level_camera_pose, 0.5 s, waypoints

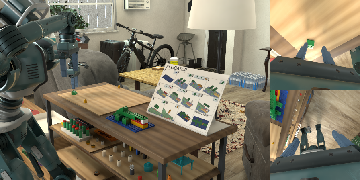R -274 263 1242, 0 100 0, -18 0 -98, 110. L -407 518 1957, -1 100 0, -18 -1 -98, 47. Base. Camera 590, 0 27 96, 100 1 0
R431566560500600500482500402110 L398629739499600500482499402047 B500500500

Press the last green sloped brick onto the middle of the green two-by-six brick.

L395633744499600500486500401047
